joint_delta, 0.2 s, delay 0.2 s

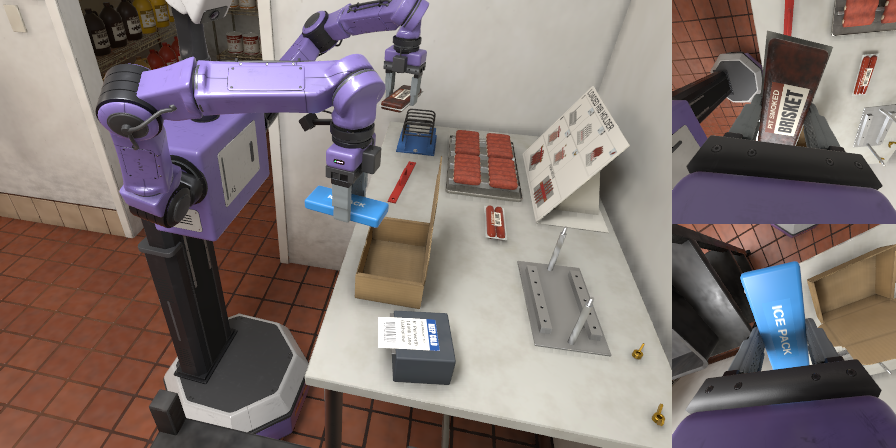R joints 167 23 21 85 10 -110 62, 481 -259 323, 0 0 -100, 15 99 0, 57. L joints 147 43 59 85 -3 -133 -17, 481 261 323, 0 0 -100, 98 -21 0, 57. Torso joints 708. Base. Camera 642 -905 774, -22 77 -60, 96 28 1

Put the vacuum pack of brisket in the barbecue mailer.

R501504499511491512497490 L497505502509491507499490 T457 B500500500
